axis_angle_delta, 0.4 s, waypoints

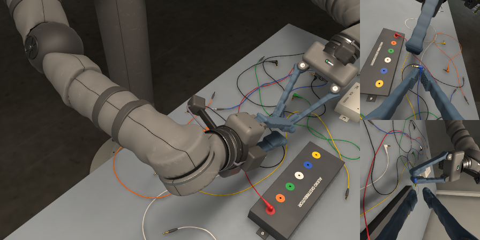R 624 155 115, -24 88 -42, -11 41 91, 14. L 577 194 84, 19 -73 -66, -90 -39 17, 5. Camera 923 -159 594, -62 23 -75, 36 93 0

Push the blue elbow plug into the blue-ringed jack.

right position: -0.5 0.7 -0.4; rotation: -0.13 0.02 -0.99 0.5
left position: 0.0 0.2 0.4; rotation: -0.39 -0.79 -0.47 15.4; gripper: 0.0
